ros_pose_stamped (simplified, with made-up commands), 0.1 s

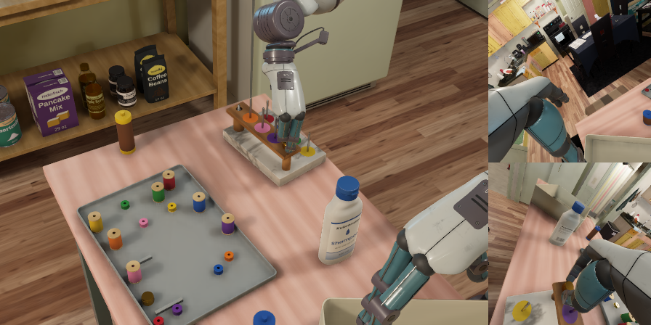R 470 -451 993, 1 2 -100, 43 90 2, 7, tips 22 40 153, 24 77 155, 9 56 79. L 687 158 1330, 0 0 -100, -100 0 0, 119, tips 22 14 152, 30 -130 154, 6 -130 154. Base. Camera 1052 411 1886, -35 -64 -68, -88 47 2
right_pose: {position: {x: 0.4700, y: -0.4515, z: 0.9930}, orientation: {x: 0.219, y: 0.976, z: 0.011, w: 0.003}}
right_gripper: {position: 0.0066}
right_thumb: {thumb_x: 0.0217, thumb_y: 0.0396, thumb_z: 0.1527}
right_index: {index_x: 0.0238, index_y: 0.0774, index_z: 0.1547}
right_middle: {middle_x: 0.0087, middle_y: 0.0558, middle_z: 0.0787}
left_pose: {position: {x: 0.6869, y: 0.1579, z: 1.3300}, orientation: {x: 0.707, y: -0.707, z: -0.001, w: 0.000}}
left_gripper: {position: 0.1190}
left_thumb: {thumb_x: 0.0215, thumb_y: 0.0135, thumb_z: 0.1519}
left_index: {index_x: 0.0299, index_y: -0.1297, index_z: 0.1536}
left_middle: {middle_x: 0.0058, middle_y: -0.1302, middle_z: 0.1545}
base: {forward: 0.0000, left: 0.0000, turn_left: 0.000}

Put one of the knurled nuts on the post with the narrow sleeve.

right_pose: {position: {x: 0.4697, y: -0.4521, z: 0.9929}, orientation: {x: 0.270, y: 0.963, z: 0.012, w: -0.001}}
right_gripper: {position: 0.0000}
right_thumb: {thumb_x: 0.0225, thumb_y: 0.0479, thumb_z: 0.1501}
right_index: {index_x: 0.0247, index_y: 0.0673, index_z: 0.1524}
right_middle: {middle_x: 0.0087, middle_y: 0.0559, middle_z: 0.0788}
left_pose: {position: {x: 0.6867, y: 0.1576, z: 1.3304}, orientation: {x: 0.707, y: -0.707, z: -0.001, w: 0.000}}
base: {forward: -0.0001, left: -0.0002, turn_left: 0.000}
